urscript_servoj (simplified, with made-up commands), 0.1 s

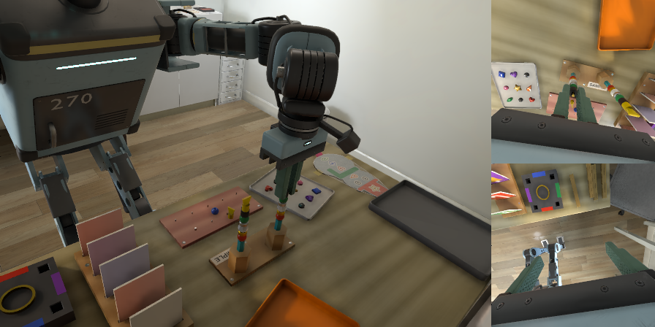R joints 37 117 23 124 128 -95 40, 341 -363 273, 0 0 -100, 0 -100 0, 110. L joints 132 18 -91 63 -83 95 -136, 636 126 146, 0 0 -100, -2 -100 0, 13. Torso joints 321. Base. Camera 921 -275 507, -58 60 -55, 67 74 9
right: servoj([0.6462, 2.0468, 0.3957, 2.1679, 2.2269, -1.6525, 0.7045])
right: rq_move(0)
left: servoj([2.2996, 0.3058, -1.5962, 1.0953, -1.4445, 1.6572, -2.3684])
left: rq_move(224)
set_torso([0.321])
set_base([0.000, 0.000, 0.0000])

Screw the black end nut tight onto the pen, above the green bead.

right: servoj([0.6447, 2.0471, 0.3955, 2.1677, 2.2263, -1.6515, 0.7042])
left: servoj([2.2974, 0.3052, -1.6003, 1.0950, -1.4437, 1.6537, -2.8310])
left: rq_move(236)
